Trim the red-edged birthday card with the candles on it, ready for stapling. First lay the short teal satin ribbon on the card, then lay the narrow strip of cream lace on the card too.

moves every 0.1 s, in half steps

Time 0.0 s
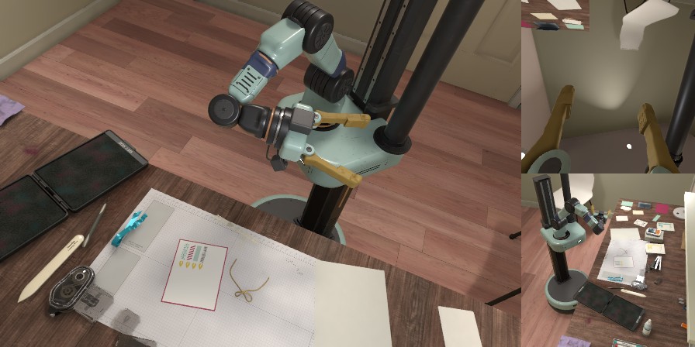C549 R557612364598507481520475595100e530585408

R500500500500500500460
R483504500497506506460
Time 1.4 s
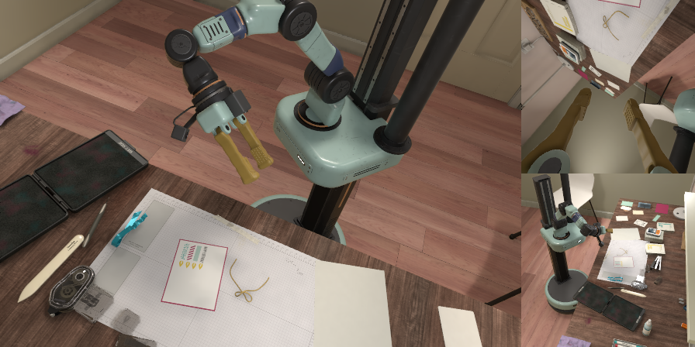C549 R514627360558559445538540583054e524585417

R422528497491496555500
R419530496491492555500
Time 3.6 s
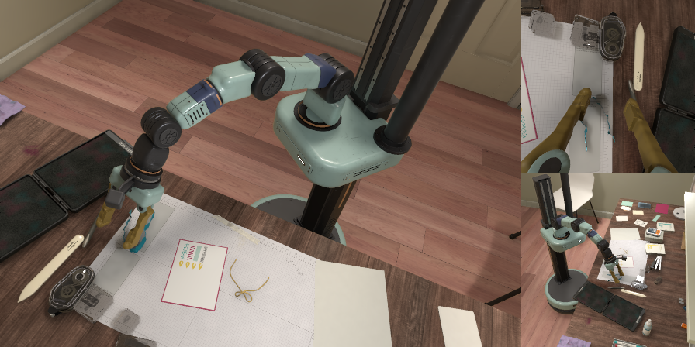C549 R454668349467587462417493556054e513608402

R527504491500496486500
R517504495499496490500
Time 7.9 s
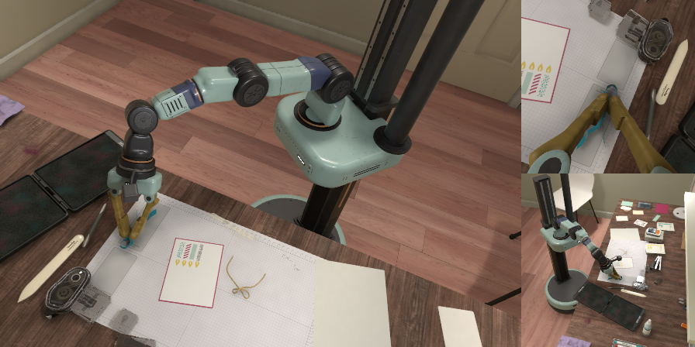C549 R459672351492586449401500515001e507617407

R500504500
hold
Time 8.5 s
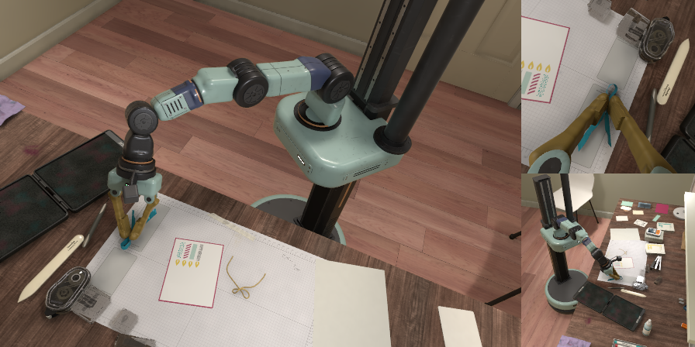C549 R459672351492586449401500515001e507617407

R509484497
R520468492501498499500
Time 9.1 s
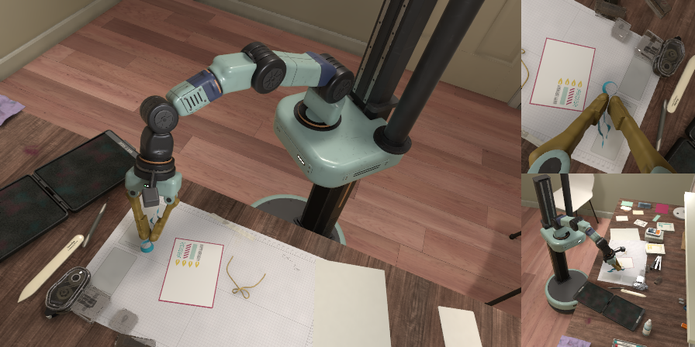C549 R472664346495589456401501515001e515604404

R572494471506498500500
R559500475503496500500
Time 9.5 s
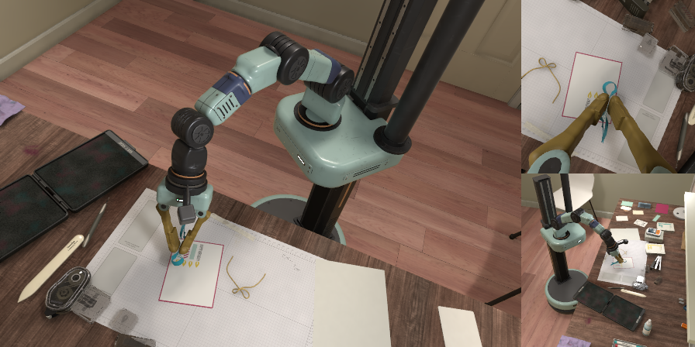C549 R485663341494591458401500513001e522597401

R514504495
hold
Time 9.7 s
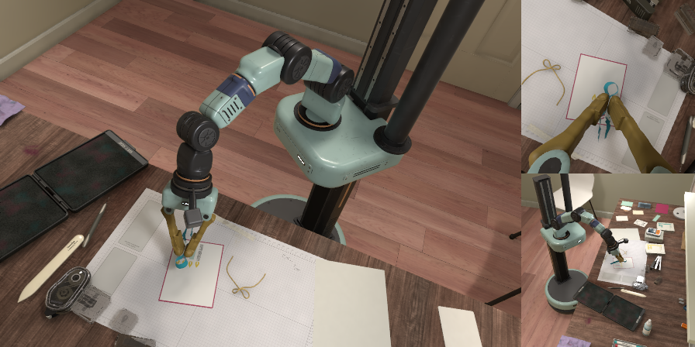C549 R486664340494591458401500512001e523597401

hold
hold
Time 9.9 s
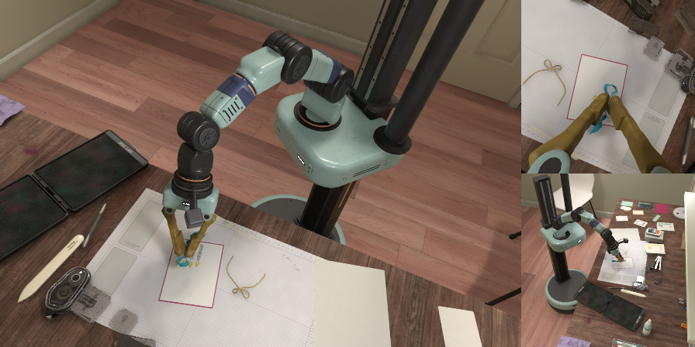C549 R487664340495591458401500512001e523597401

hold
R503504486
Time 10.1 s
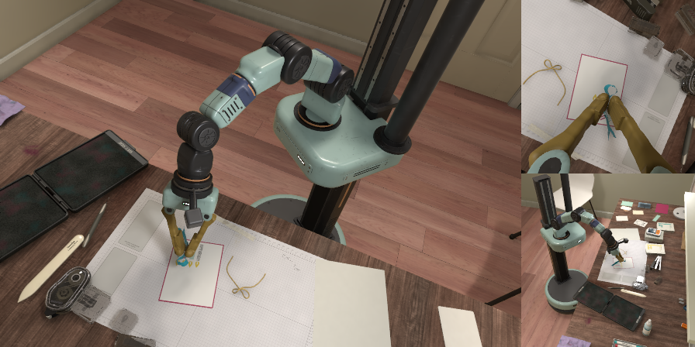C549 R487664340495591458401500512001e523597401

R506508472
R509514463
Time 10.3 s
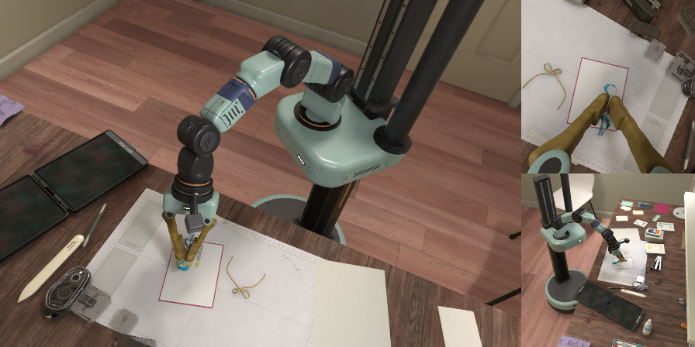C549 R487665337495591458401500512001e523599399

R511518462499500501500
R508522468
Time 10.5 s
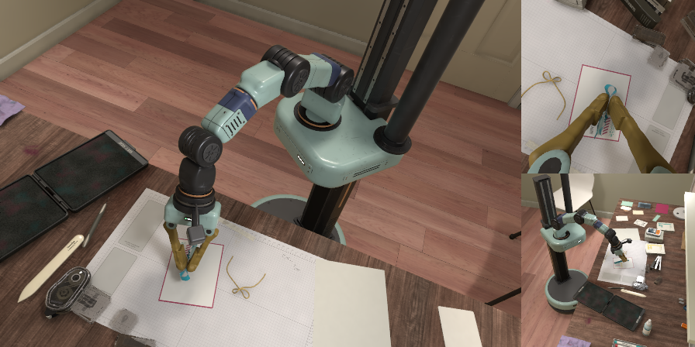C549 R489667333495591458401500512001e523602397

R505524476
R502520487500500500500
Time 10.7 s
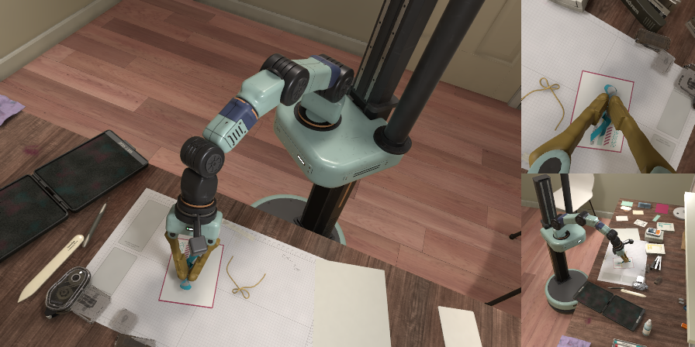C549 R489669331494591458401500512001e523605395

R502516493501500499533
R500508497
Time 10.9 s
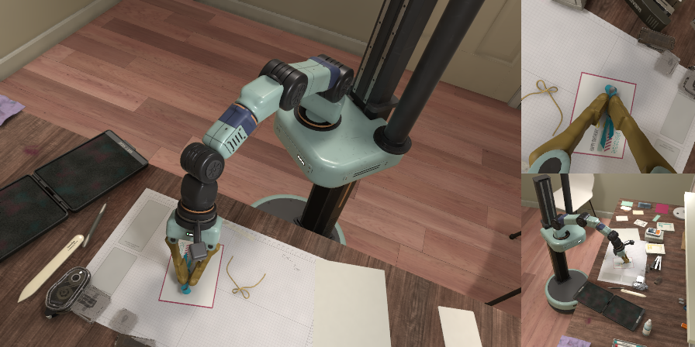C549 R489671330495591458401500512001e523607394

hold
hold
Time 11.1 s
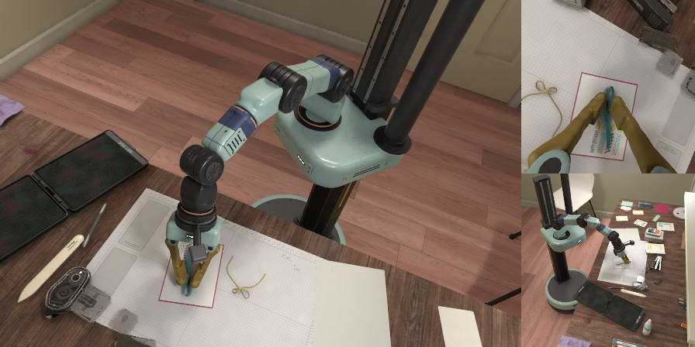C549 R489672330495591459401500512018e523607394

hold
hold
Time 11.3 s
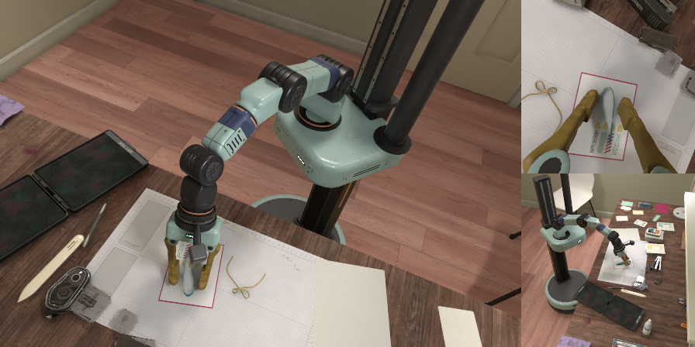C549 R489672330495591459401500512034e523607394

hold
hold
R500486506
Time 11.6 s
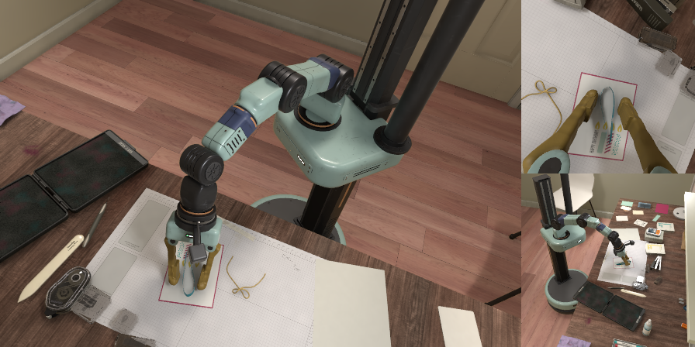C549 R489671330495591459401500512034e523607394

R503468511501502499500
R508450523506508497500
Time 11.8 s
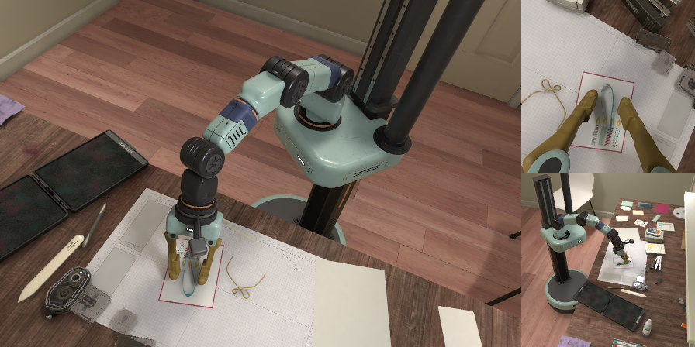C549 R490667331495591459401501514034e523605395

R516440534509516497500
R530450552509524497500
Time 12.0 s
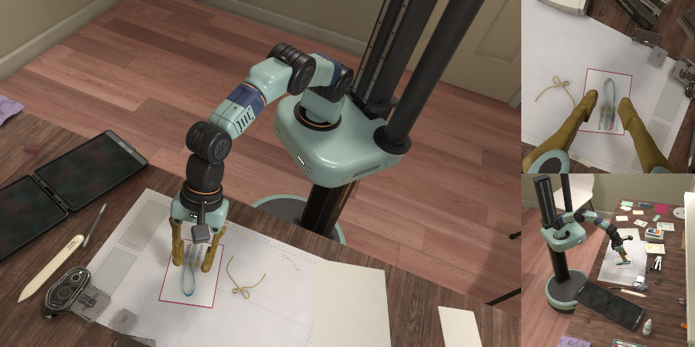C549 R491661335493592462402501520034e525599397

R546468566507530499485
R559492577507534499500
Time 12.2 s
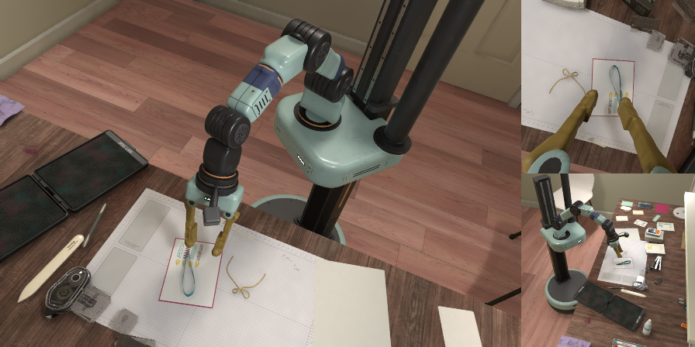C549 R497658343489593465405500532034e530590402

R563512578506534500500
R558526569504528499500
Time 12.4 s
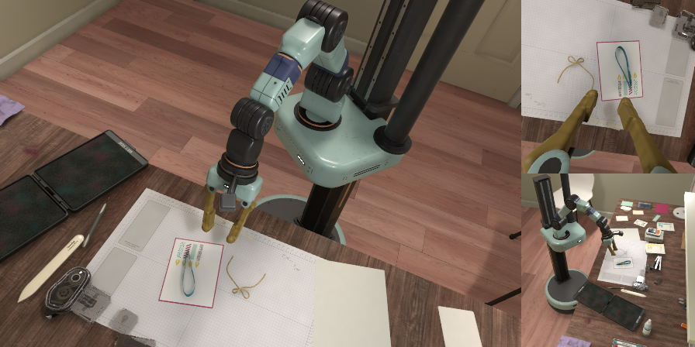C549 R503660351484593468410499543030e536584407

R549534558503520497500
R534534542504512496500
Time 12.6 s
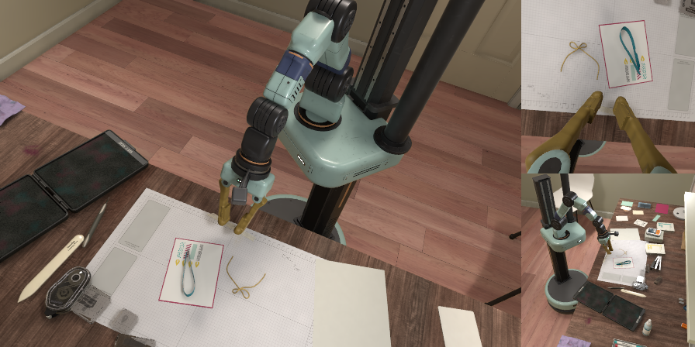C549 R508663357483594470413500548019e539581411

R520530527504506496500
R510518513
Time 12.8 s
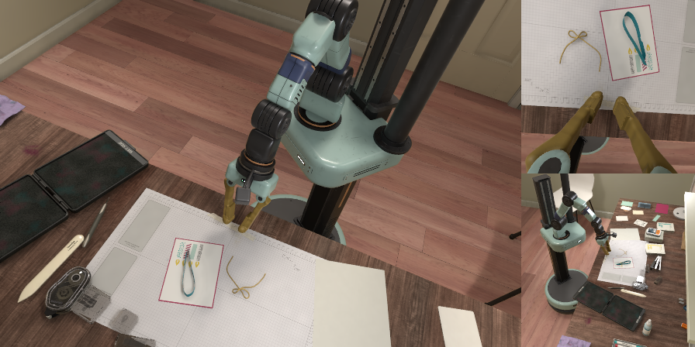C549 R509666359484594471413500550019e540580411

R504506504501502499500
hold
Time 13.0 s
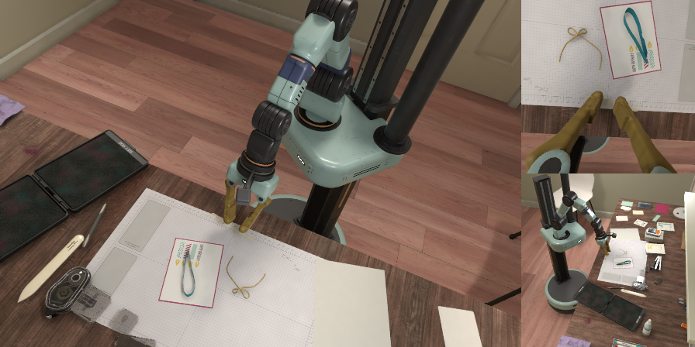C549 R510666359484594471414500551019e540580411

hold
R500512500499500501500
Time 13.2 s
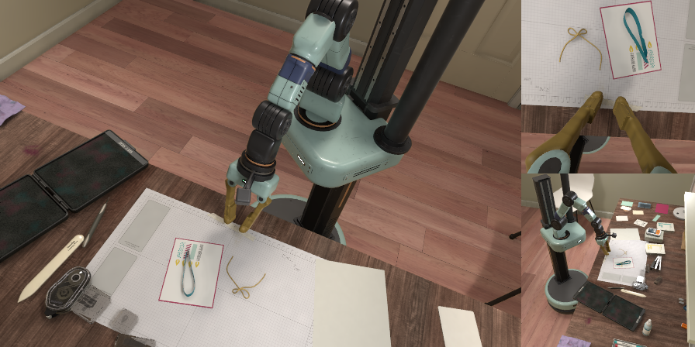C549 R509667359483594471414500551019e540580411

R500524500
R500526500
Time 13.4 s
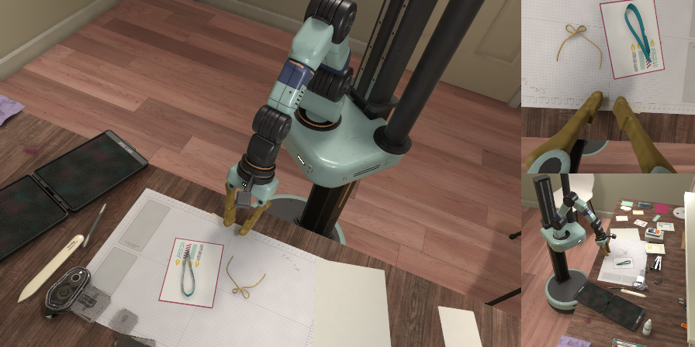C549 R510670359483594471414500551019e540581410

R500524500
R501520501501500499500
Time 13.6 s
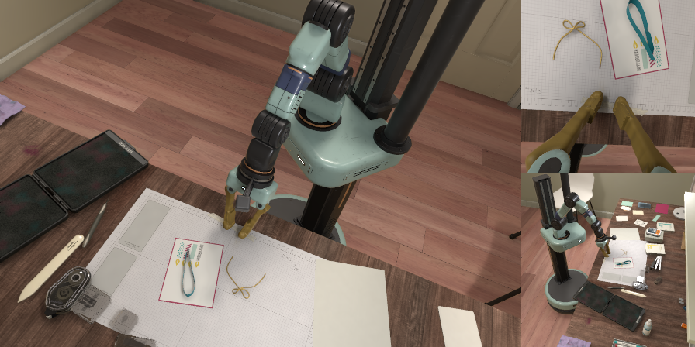C549 R510672359483594471414500551019e539582409

R501514501
R499506501
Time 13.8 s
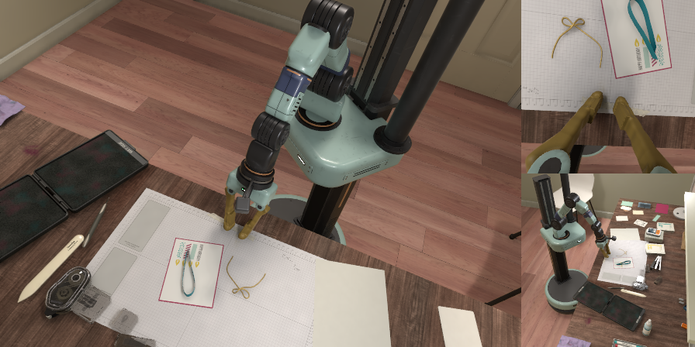C549 R510673359483594471414500551019e538582408

R499506501501500499491
R500506500501500499491
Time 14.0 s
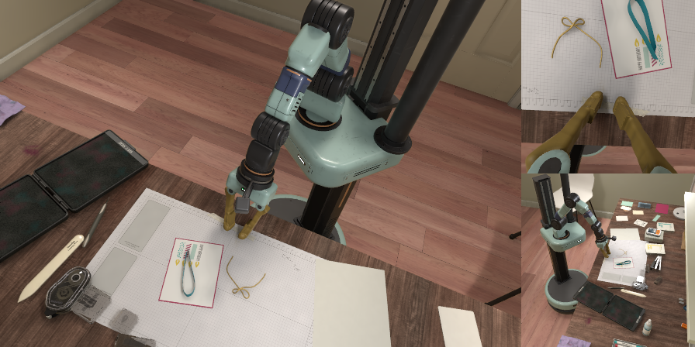C549 R510673359484594471414500551019e538582408

R500506500501500499491
hold
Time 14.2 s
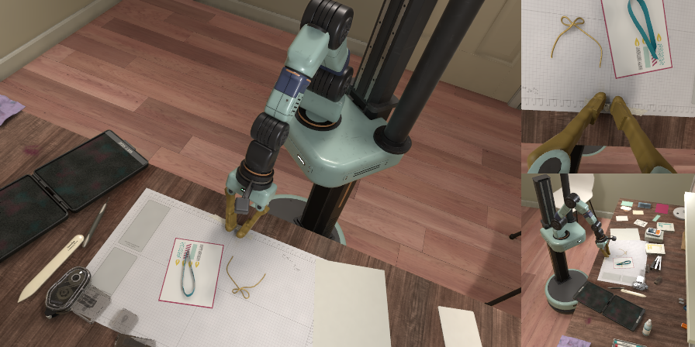C549 R510673359484595472414500551010e538582408

R500504500500500500495
R500504500500500500495
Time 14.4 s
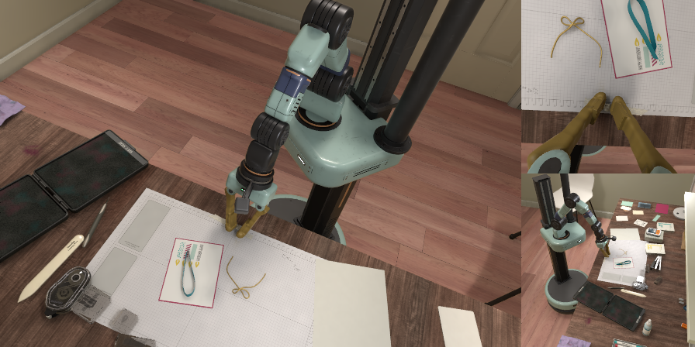C549 R510673359484594472414500551010e538582408

R500504500500500500495
hold
